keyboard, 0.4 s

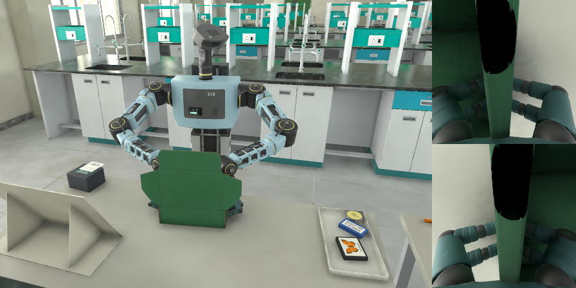R -212 771 1091, -3 100 0, 99 3 -15, 10, tips 19 -10 106, 19 17 109, -19 17 109, -19 -9 106. L 40 770 1056, 4 100 -1, 99 -4 -14, 12, tips 19 8 106, 19 -20 108, -19 -20 108, -19 8 106. Base. Camera 771, 0 40 92, 100 1 0

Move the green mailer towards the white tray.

R> f6 w1 L> f9 w1 x5 index 0 6 0 middle 0 7 0
